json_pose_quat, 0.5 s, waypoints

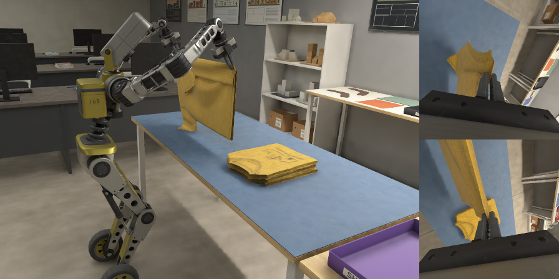R 531 -304 445, 50 1 -87, 87 2 50, 4. L 516 327 446, 50 1 -87, 87 2 50, 5. Base. Camera -315 -1735 646, 43 84 -32, 89 -45 3
{"right": {"position": [0.531, -0.304, 0.445], "rotation": [0.181, 0.675, 0.691, 0.185], "gripper": 0.004}, "left": {"position": [0.516, 0.327, 0.446], "rotation": [0.182, 0.675, 0.691, 0.184], "gripper": 0.005}, "base": [0.000, 0.000, 0.000]}

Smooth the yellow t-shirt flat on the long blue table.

{"right": {"rotation": [0.182, 0.675, 0.691, 0.185], "gripper": 0.000}, "left": {"rotation": [0.182, 0.675, 0.691, 0.185], "gripper": 0.000}}
